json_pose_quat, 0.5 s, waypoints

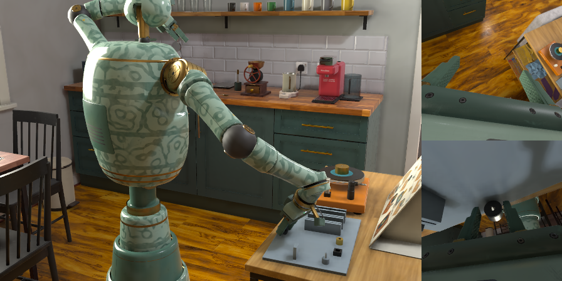R 232 -497 28, -6 50 -87, -99 -14 -1, 42. L 410 319 582, 66 -16 -73, -24 -97 0, 110. Base. Camera -807 -1450 724, 59 76 -28, 79 -62 -1
{"right": {"position": [0.232, -0.497, 0.028], "rotation": [0.175, -0.729, 0.633, 0.191], "gripper": 0.042}, "left": {"position": [0.410, 0.319, 0.582], "rotation": [0.041, 0.924, -0.113, 0.362], "gripper": 0.110}, "base": [0.000, 0.000, 0.000]}

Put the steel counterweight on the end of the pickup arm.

{"right": {"position": [0.232, -0.496, 0.027], "rotation": [0.124, -0.742, 0.644, 0.135]}, "left": {"position": [0.410, 0.320, 0.582]}}
